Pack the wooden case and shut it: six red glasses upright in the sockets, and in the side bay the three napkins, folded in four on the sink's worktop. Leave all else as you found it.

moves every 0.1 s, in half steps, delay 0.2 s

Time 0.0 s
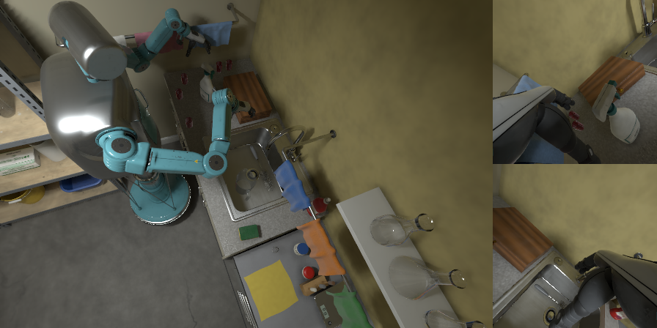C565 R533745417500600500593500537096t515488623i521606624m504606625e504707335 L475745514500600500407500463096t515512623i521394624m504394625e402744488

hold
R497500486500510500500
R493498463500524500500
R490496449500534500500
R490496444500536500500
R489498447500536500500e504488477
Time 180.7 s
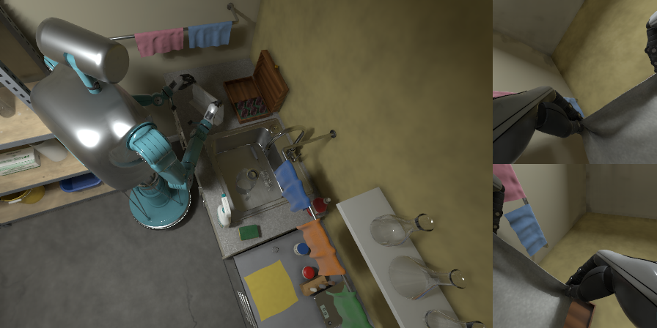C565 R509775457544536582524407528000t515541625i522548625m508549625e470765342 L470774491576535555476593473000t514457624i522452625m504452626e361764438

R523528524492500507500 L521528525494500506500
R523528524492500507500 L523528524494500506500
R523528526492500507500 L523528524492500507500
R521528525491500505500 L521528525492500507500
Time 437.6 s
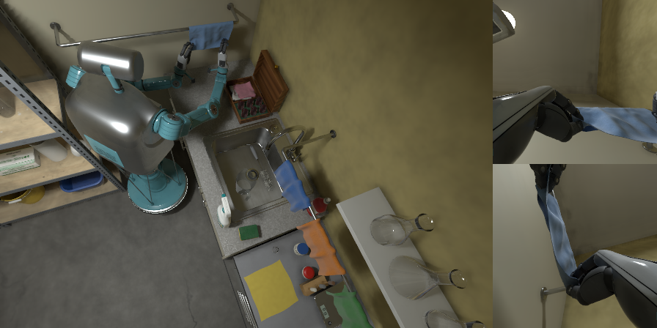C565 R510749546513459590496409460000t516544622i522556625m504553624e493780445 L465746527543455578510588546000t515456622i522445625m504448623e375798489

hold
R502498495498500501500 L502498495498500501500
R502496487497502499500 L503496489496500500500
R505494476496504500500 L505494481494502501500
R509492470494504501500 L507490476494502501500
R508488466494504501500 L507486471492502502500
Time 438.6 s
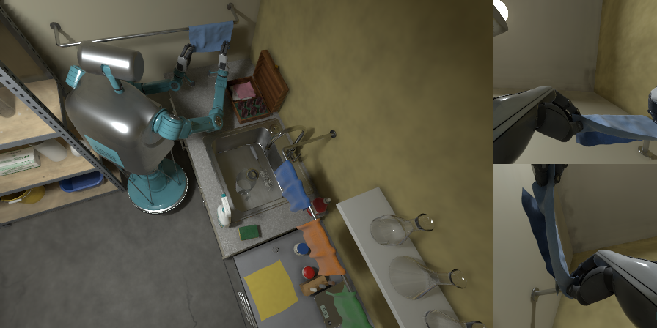C565 R512746537518466592495406466000t516544622i522556625m504553624e500787432 L467743519545462581509592538000t515456622i522445625m504448623e376801484

R507476467494506501500 L505480472492504502500e507496501
R505476468494506501500 L504480475491502500500e509496500
R504478470494506501500 L505480476492502502500e510496497
R505482476496504500500 L504484482494502501500e508496498
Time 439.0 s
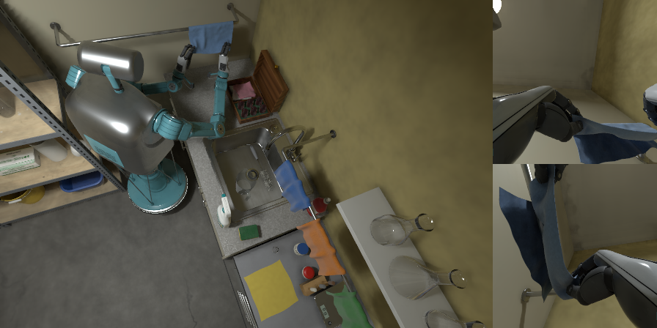C565 R514742530523472593494404472000t516544622i522556625m504553624e503791423 L468739513547468582508594532000t515456622i522445625m504448623e377800484

R504486482496504500500 L502486483496502500500e507496501
R501490486 L502490487496502500500e505496504
R502492487498502501500 L502492492e504496507
Le503496505
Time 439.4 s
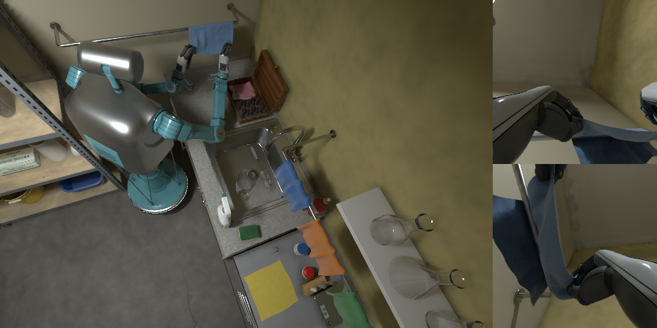C565 R515738525526475593494403476000t516544622i522556625m504553624e504793418 L469736509549472583508596528000t515456622i522445625m504448623e379799484

hold
L500500500
hold
hold
hold
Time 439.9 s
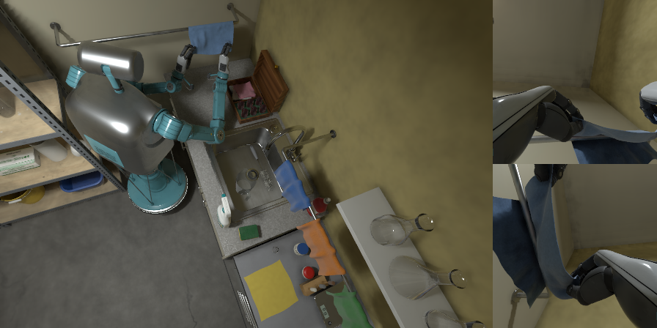C565 R515737524527476593494403477000t516544622i522556625m504553624e503794416 L469735509549473583508596527000t515456622i522445625m504448623e380798485

hold
L500502500
R500502500e496490497 Le495490498
Re495482496 Le492482498
Re496474493 Le491476496
Re496472493 Le490476494
R501502502e496468493 Le490470494
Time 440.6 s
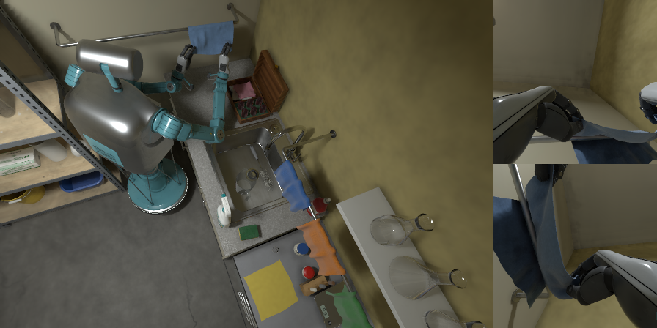C565 R515737524527476593494403476000t516544622i522556625m504553624e503792416 L469735508549473583508596527000t515456622i522445625m504448623e379796485

Re494464494 L500504500498500501500e490468494
Re494460494 Le489464492
Re493460495 Le491460491
Re491458496 Le492460490
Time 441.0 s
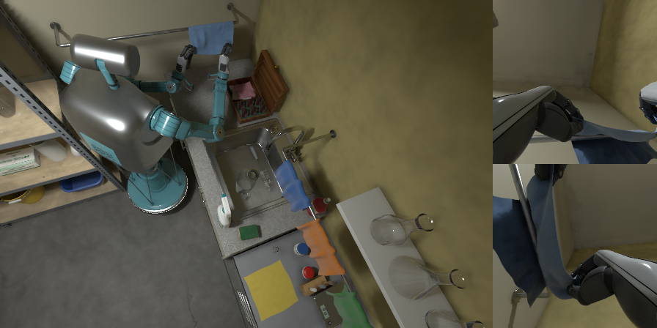C565 R515738524527476593494403476000t515544622i522556625m504553624e502785415 L469735508549473583508596526000t515456622i522445625m504448623e377790483

Re490460499 Le494460490
Re490460499 Le494460490
Re491460500 L500500500e497460490
R500500500e489460501 Le499460489
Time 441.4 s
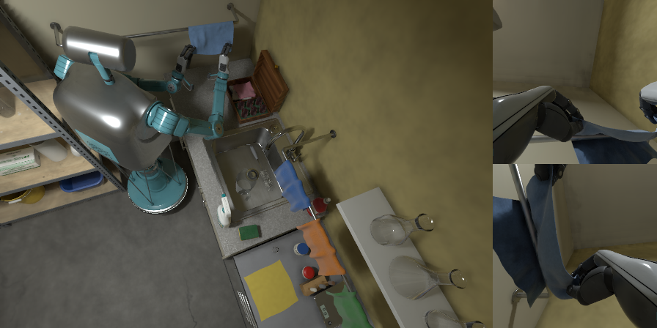C565 R515738524526476593494403476000t515544622i522556625m504553624e500777414 L469735508549473583508596526000t515456622i522445625m504448623e375782482

Re489460504 Le499460489
Re489462504 Le500460488
Re490466506 Le501466490
R500500500e491472505 Le502472492
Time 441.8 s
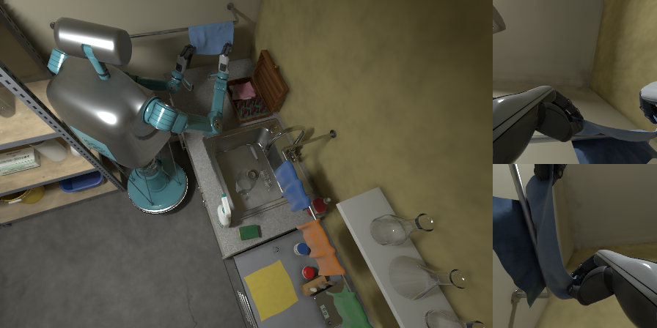C565 R515738524526476593494403476000t515544622i522556625m504553624e498768415 L469735508549473583508596526000t515456622i522445625m504448623e374773479

R500498500e493478504 L500498500e503478494
Re495484503 Le502484495
hold
hold
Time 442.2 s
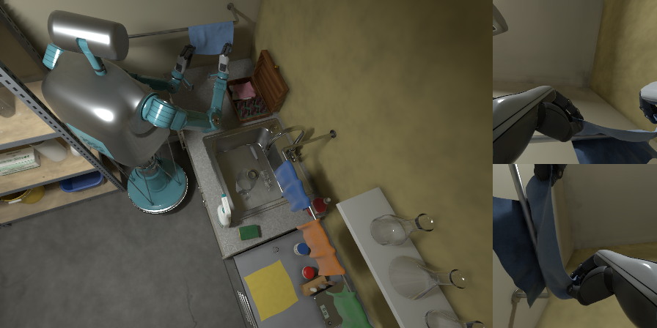C565 R515737524526476593494403476000t515544622i522556625m504553624e496762416 L469735508549473583508596526000t515456622i522445625m504448623e374767478

hold
hold
hold
hold
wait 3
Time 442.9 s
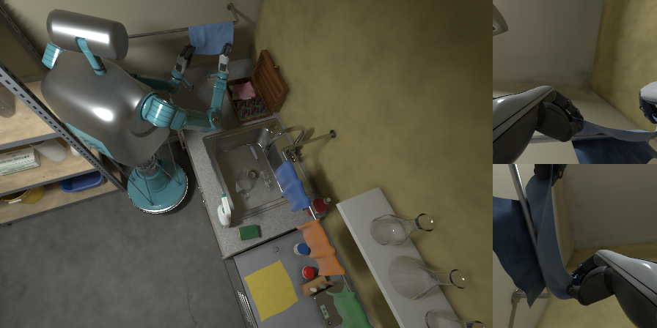C565 R515737524527476593494403477000t515544622i522556625m504553624e496761416 L469735508549473583508596526000t515456622i522445625m504448623e374766477

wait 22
B500500494
B499499479
B499499461
B499499448
B498499444
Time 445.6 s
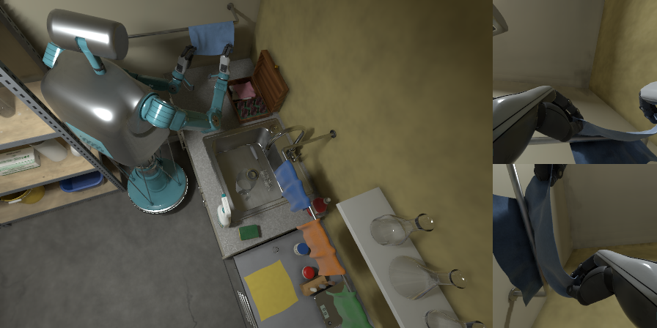C565 R519737519530476592493403477000t515544622i522556625m504553624e496761409 L473735505553473581509596526000t515456622i522445625m504448623e379766478

B498499449
B499499461
B500500478
hold
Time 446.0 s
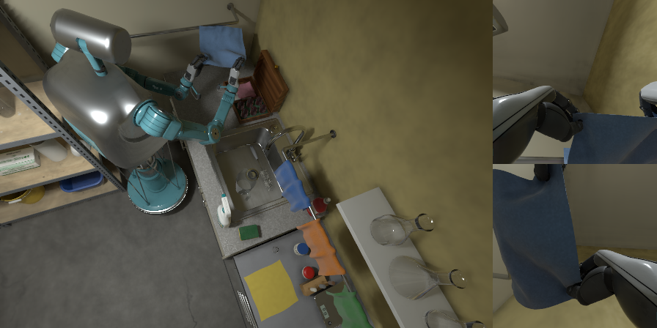C565 R535737499543476587490403478000t515544622i522556625m504553624e496761396 L487735492564473572512596524000t515456622i522445625m504449623e388766479

L499500503
hold
hold
hold
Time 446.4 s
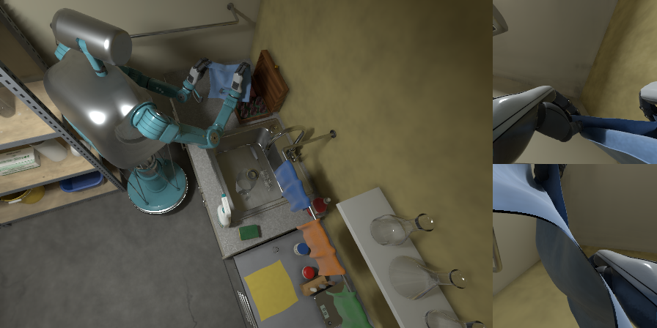C565 R538737493547476585489403479000t515544622i522556625m504553624e496761392 L490735488566473570513596524000t515455622i522445625m504449623e391766479

hold
hold
hold
R500500496
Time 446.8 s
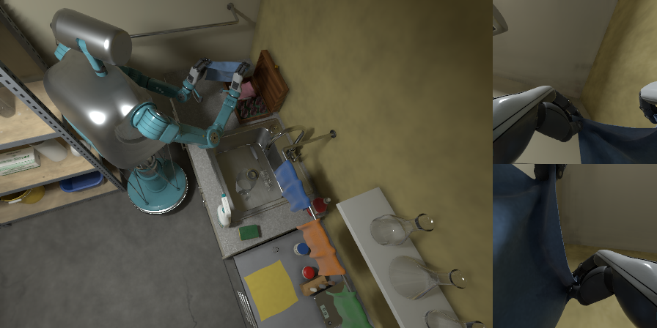C565 R538737493547476585489403478000t515544622i522556625m504553624e496761392 L490735488566473570513596524000t515455622i522445625m504449623e391766479

R499500494 L497500499
R498500488498502501500 L496500497498502501500
R495498482497502502500 L494500497497504504500
R493498474497502502500 L493500495496504505500
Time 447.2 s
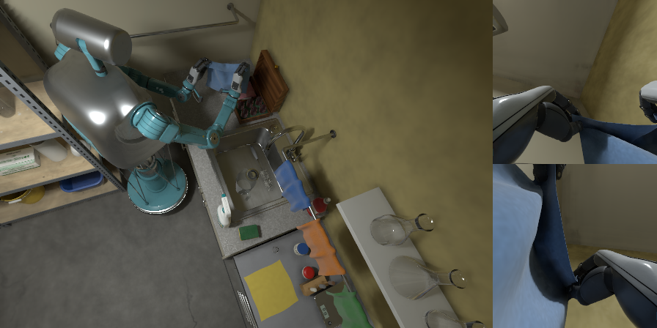C565 R538738493547476585489403479000t515544622i522556625m504553624e496761391 L490735488566473570513596524000t515455622i522445625m504449623e391766479

R491500468497504504500 L490500494496504505500
R491500464496504505500 L489502492496506505500
R489500460496504505500 L489502492496506505500
R486502455494504506500 L489502492494506506500
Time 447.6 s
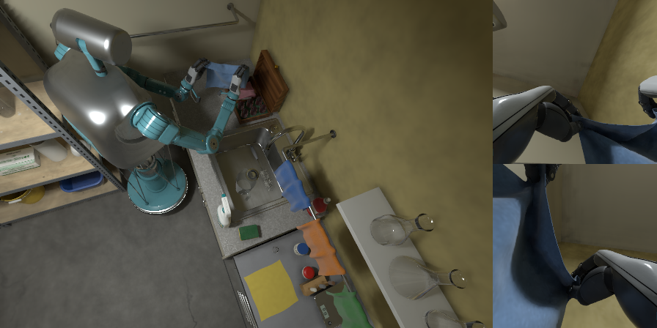C565 R537737488549479585491402481000t515544622i522556625m504553624e495764384 L489735487569477569511597521000t515455622i522445625m504448623e388768480

R484504451494506506500 L489504492494506506500
R481502449493506504500 L488506491494508506500
R480504447494506506500 L490506490492508507500
R478506444494506506500e480506435 L489508488492508507500
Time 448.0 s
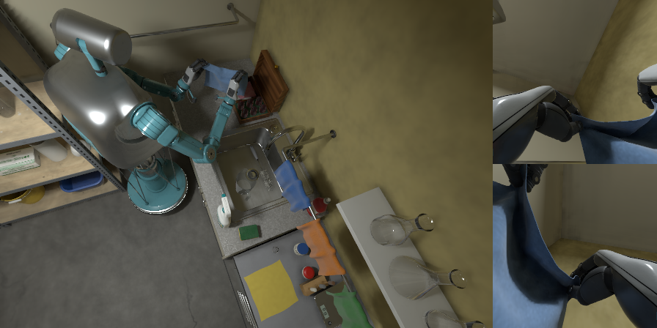C565 R534738478553485584494401486000t515544622i522556625m504553624e492767373 L486736485573483566508598517000t515455622i522445625m504448623e383770480

R477508442494506506500 L490508487492508507500
R476508440492508507500 L491512489493510508500
R474510441492508507500 L493512488490510508500
R471512440492506507500 L492512486490510508500
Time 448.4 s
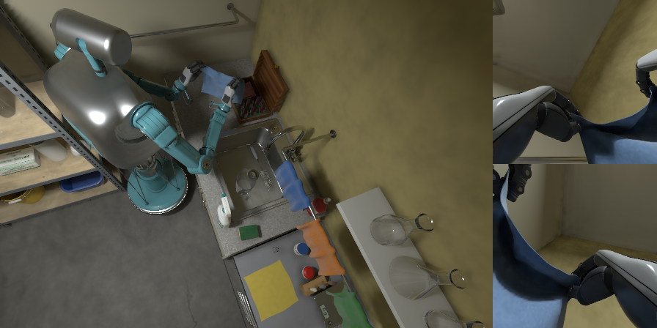C565 R530739466557492582498400491000t515544622i522556625m504553624e488768359 L484738483578490562504599511000t515455622i522445625m504448623e379771480

R470514441492506507500 L494514485492508507500
R470514441494508506500 L497518486493508508500
R468516442494508506500e465486442 L498518485493510508500
R467518445492508507500e468482442 L500520484491510509500
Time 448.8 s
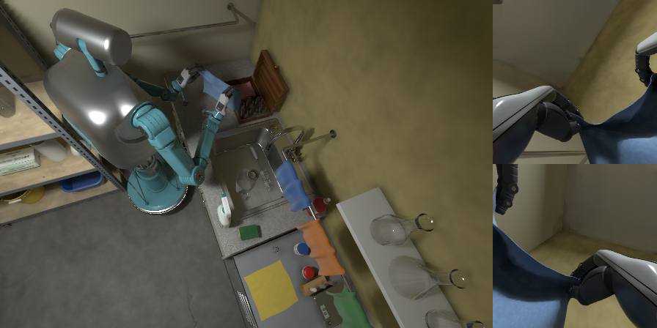C565 R524742453561500579503400498000t515544622i522556625m504553624e480768345 L483741480582499557499600504000t515455622i522445625m504448623e375773480

R466518448492508507500 L499520482490508508500
R467518449494506506500 L501520481492508507500
R468518451494506506500 L502520483492508507500e495500503
R470518455494506506500 L503522485492508507500e497500502
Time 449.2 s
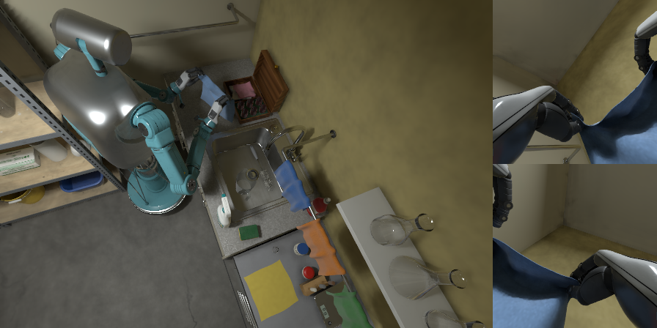C565 R517746441565507575508400503000t515545622i522556625m504553624e472765333 L483745476585507551493600498000t515455622i522445625m504448623e372774479

R470520459494506506500 L503520485494508506500
R472518463494506506500 L504520482494508506500
R474518466496504505500 L505518484494506506500
R477516471495504503500 L504518486494506506500
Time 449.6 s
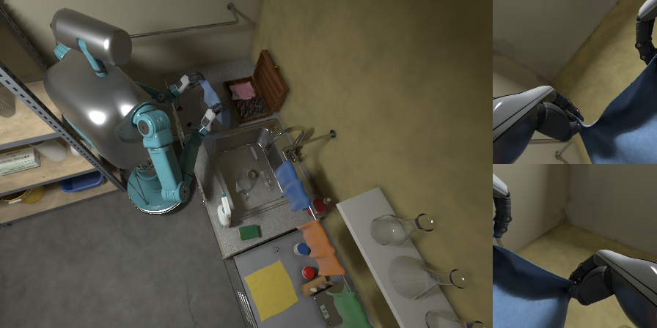C565 R510750431568514572512401507000t515545622i522556625m504553624e465760324 L484750473588513546488599494000t515455622i522445625m504448623e372775479

R480516477495504503500 L502516487496506505500
R482512480497504504500 L501512490497504504500
R484510484t502512495 L502510492497502504500
R490508490498502501500 L503508494
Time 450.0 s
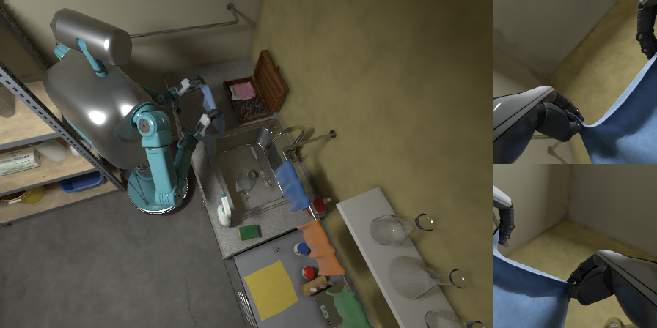C565 R506754425570519569516402511000t515545622i522556625m504553624e460756318 L484754469589519541484598491000t515455622i522445625m504448623e371775477

R496506493 L503506496498502501500
hold
hold
hold
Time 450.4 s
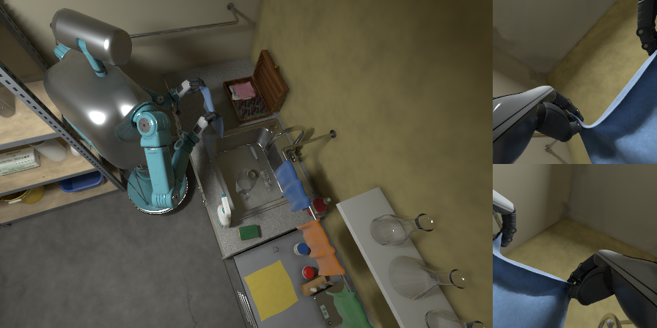C565 R503756422570520568517402511000t515545622i522556625m504553624e458755316 L485756468590521539482598490000t515455622i522445625m504448623e371776476

hold
hold
hold
hold
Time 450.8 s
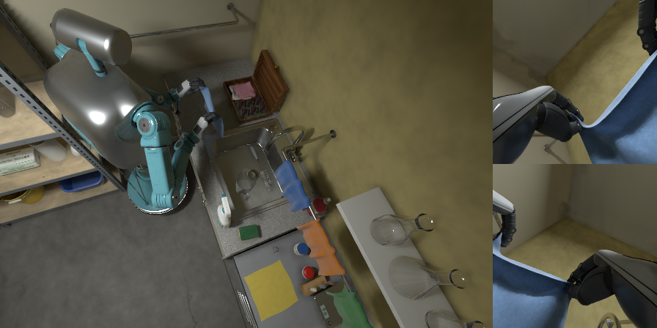C565 R503756422570520568517402511000t515545622i522556625m504553624e458755316 L485756468590521539482598489000t515455622i522445625m504448623e371775477

hold
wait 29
R499504503499500503500 L502502503
R498510505 L504506507
R499516507497500504500 L505510513499500503500
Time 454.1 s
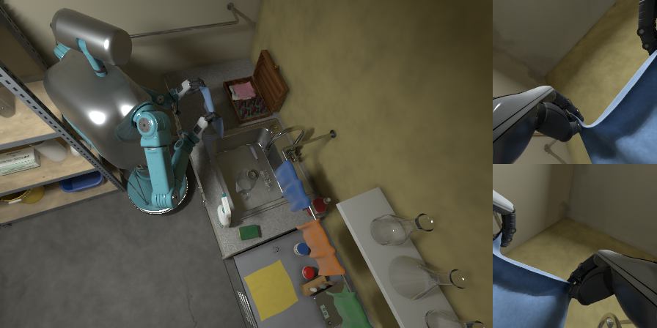C565 R503756422570520568517402511000t515545622i522556625m504553624e458755316 L485756468590521539482598489000t515455622i522445625m504448623e371775477

R500520509497500504500 L507514517
R504522511496500505500 L509518516497500504500
R509524511496500505500 L512522514498500505500
R514526508496500505500 L514524513498500505500
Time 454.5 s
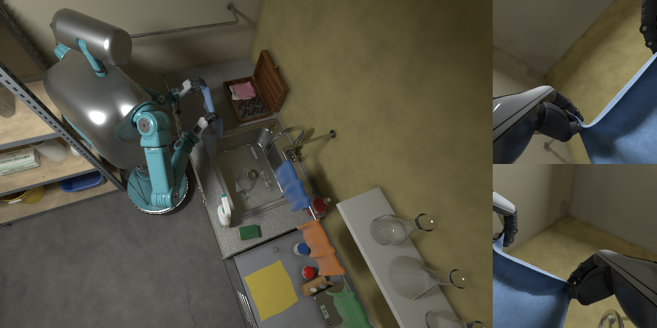C565 R503759424570523568519403513000t515545622i522556625m504553624e457756317 L486758470589522539481598489000t515455622i522445625m504448623e371775478

R518524508497500504500 L516522512497500504500
R522520511498500505500e517506509 L519522510496500505500
R525516511497500506500e517506509 L522520511497500506500
R526512511496500505500 L524516510498500505500
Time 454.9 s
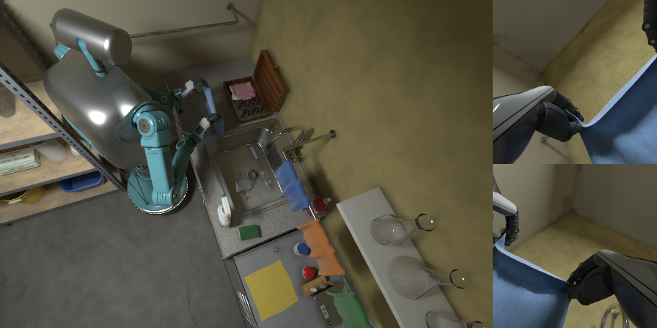C565 R506764426569527567522404515000t515545622i522556625m504553624e458759320 L489763473589525539478597488000t515455622i522445625m504448623e372775478

R526510511497500504500 L524512510497500504500
R526508511497500504500 L526510511496500505500
R526508511496500505500 L526510511497500506500
R529508511496500505500 L526510511497500506500
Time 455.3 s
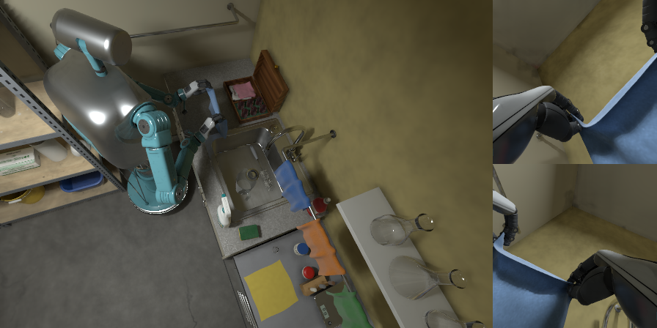C565 R511767428568530567526405517000t515545622i522556625m504553624e461760322 L494767475588529538475596486000t515455622i522445625m504448623e376774477

R529510511497500506500 L526510511497500506500
R526512511 L526512511
R524512510496500505500 L525514511498500505500e523490504
R524514510496500505500 L524516510497500506500e522490502
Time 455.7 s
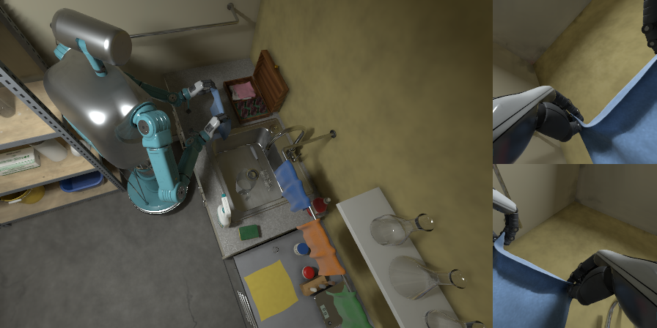C565 R517769431567534566529406519000t515545622i522556625m504553624e463762325 L499769477586534537470594483000t515455622i522445625m504448623e381772476

R524516510497500506500 L524516510495500507500e520490498
R524520510497500506500 L523518508497500506500e520492498
R523522508496500505500 L521520509497500506500e521488504
R520522507496500505500 L518522508497500506500e522484511
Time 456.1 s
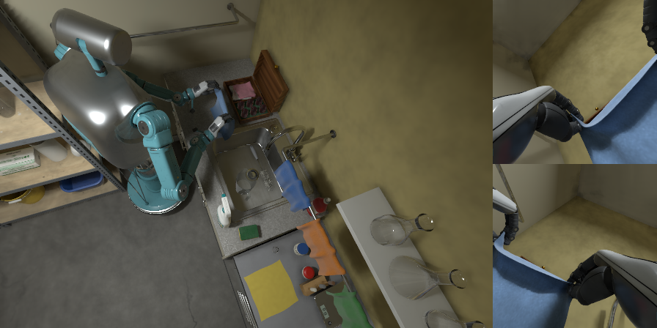C565 R522772433566538565532408522000t515545622i522556625m504553624e465763327 L504772480585538537467592481000t515455622i522445625m504448623e385770476

R518522508497500506500 L517522506497500506500e524480514
R518522508497500506500 L517524506497500506500e526480513
R518522508496500505500 L518524508497500506500e526480511
R517526506494500506500 L517524506496500505500e524480507
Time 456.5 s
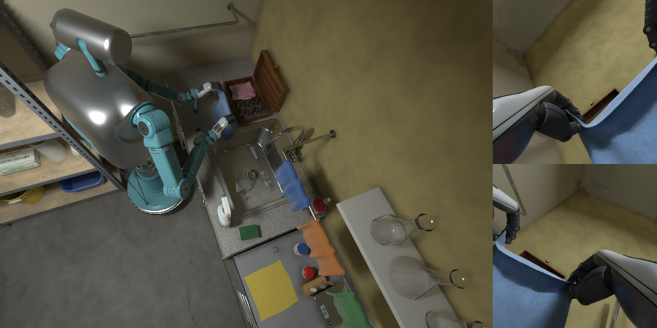C565 R527777434564543564536410524000t515545622i522556625m504553624e467765330 L509777481583543536463590479000t515455622i522445625m504448623e390767478

R517526506497500506500 L516524507496500505500e524480505
R516526505497500506500 L515526506497500506500e523480504
R515524506496500505500 L513526507497500506500e521486497
R515524506496500505500 L513524507497500506500
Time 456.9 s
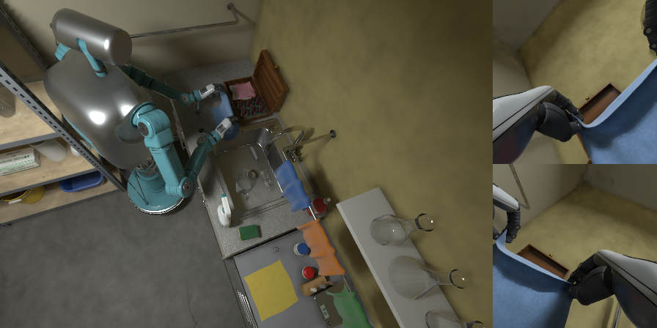C565 R530783436562547563540412527000t515545622i522556625m504553624e469766332 L512782483581546535459588477000t515455622i522445625m504448623e396763480

R515522506497500504500 L512522505497500506500
R512518505497500504500 L509520504
R508516502497500504500 L508516502497500504500
R505514502 L506512503
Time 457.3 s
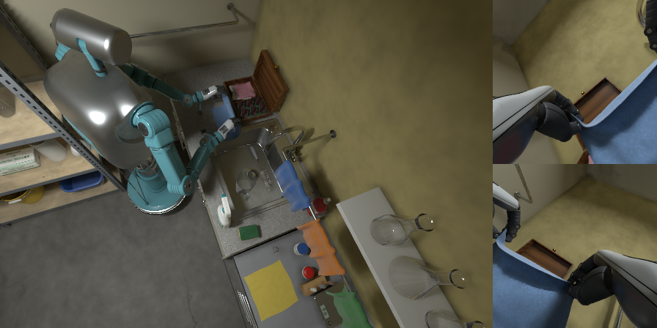C565 R534788437561550562542414529000t515545622i522556625m504553624e470767335 L515788484579551534456586475000t515455622i522445625m504448623e399761478

R504510503499500503500 L505508502
hold
hold
hold
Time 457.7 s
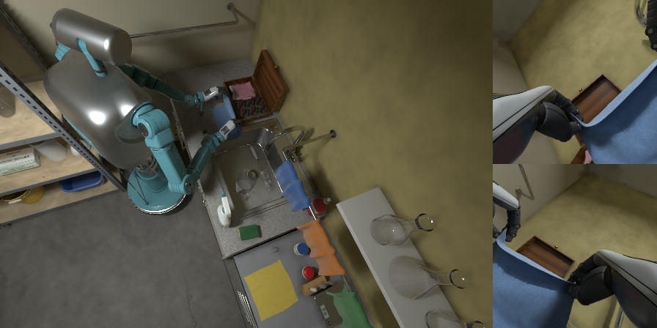C565 R535791438559552561544415530000t515545622i522556625m504553624e471768336 L516791484578552533454585474000t515455622i522445625m504448623e401760476

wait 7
R499504498 L498504501499500503500
R499508498498500501500 L497508499497500504500
R498512497497500504500 L495514496497500504500
R495516496497500506500 L494516494497500506500
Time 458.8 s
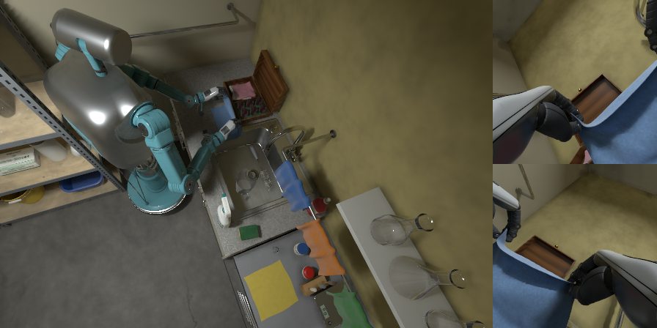C565 R535791438559553561544416530000t515545622i522555625m504553624e471768336 L516791484578553533454585474000t515455622i522445625m504448623e401760476

R493518495495500507500 L492520493497500506500
R490518494494500506500 L489520492495500507500
R490520494494500506500 L486520492495500507500
R489520492495500507500 L487520493495500507500
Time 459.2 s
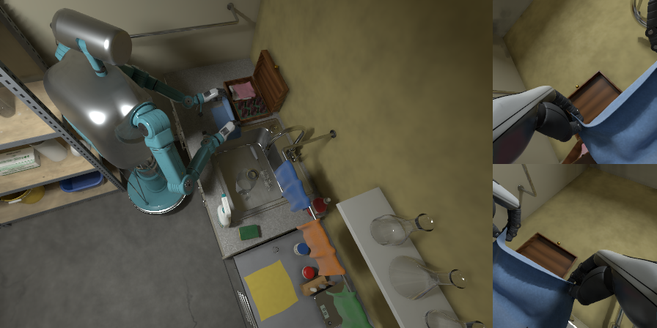C565 R534795437557557560548418532000t515545622i522555625m504553624e470768336 L515794483576557532450582472000t515455622i522445625m504448623e400761476

R489520492495500507500 L487520493496500509500e492504507
R489520492495500507500 L487520493496500509500e494500510
R487520493495500507500 L486518492497500506500e494500510
R487520493495500507500 L484520493497500506500e492502507
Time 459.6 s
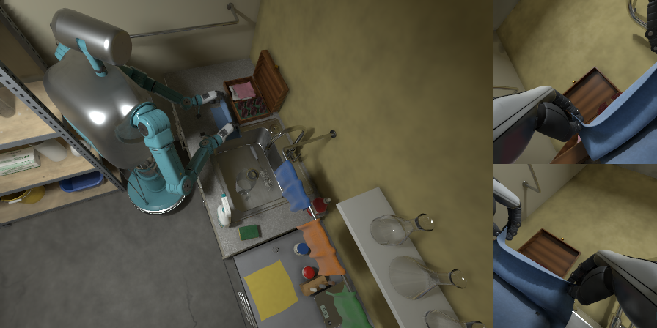C565 R532799435554561557551422535000t515545622i522555625m504553624e468768334 L512799482572562530446578469000t515455622i522445625m504448623e398763476

R487520493497500506500 L484520493495500507500e491504505
R487520493497500506500 L484520493495500507500
R485518494495500507500 L486520492495500507500
R486518496495500507500 L487518493495500507500
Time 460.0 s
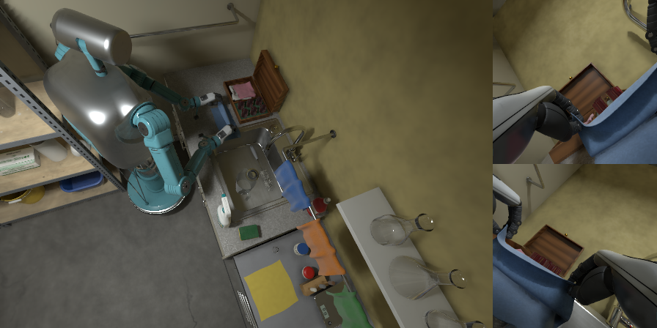C565 R529803434551566555555426538000t515545622i522555625m504553624e466767334 L509803480569567528442574467000t515455622i522445625m504448623e396763478

R488518495497500506500 L487516493497500506500
R490516494497500506500 L486516496497500506500
R493514495496500505500 L488516495497500506500
R494510497497500504500 L491512496498500505500
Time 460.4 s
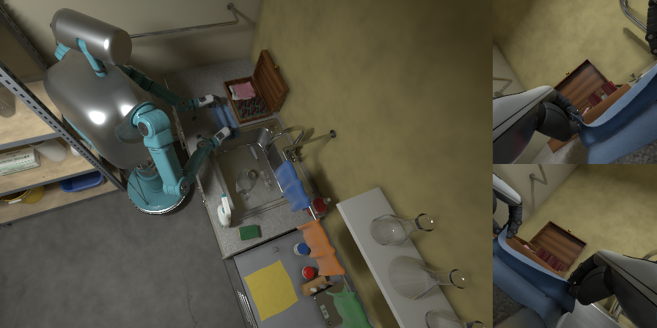C565 R526807433548570553559430540000t515545622i522555625m504553624e465767333 L506807478566571526438570464000t515455622i522445625m504448623e394765478

R494508497497500504500 L494508497499500503500
R496506497 L497506499499500503500
L499504498
R500502500
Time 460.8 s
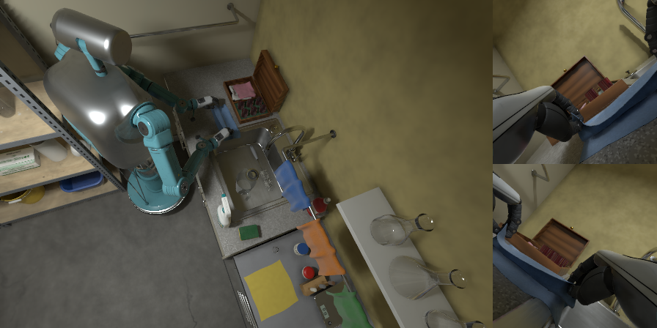C565 R524810432545573552561433541000t515545622i522555625m504553624e465767332 L503810477563574525436567463000t515455622i522445625m504448623e392766478

L500500500
hold
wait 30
R501496502 L503496501499500498500
R504490503501500497500 L504490503501500497500
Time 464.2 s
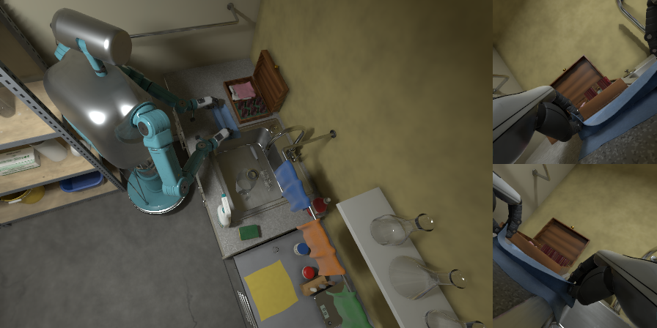C565 R524810432545573551561433542000t515545622i522555625m504553624e465767332 L503811477562574524435567463000t515455622i522445625m504448623e392766478

R505484502503500496500 L506484503502500495500
R508482502504500495500 L509480504503500494500
R508478502505500493500 L512476505505500493500
R509476504505500493500 L514474504504500491500
